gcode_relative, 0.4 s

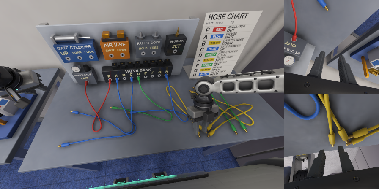R 248 -284 44, -50 -7 -87, 13 -99 0, 30. L 449 379 179, 47 17 -87, -34 94 0, 30. Base. Head -7 52. Camera 114 -9 513, 61 -7 -79, -12 -99 0

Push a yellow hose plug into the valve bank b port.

T1 G91 G1 X32.1 Y-4.9 Z11.2
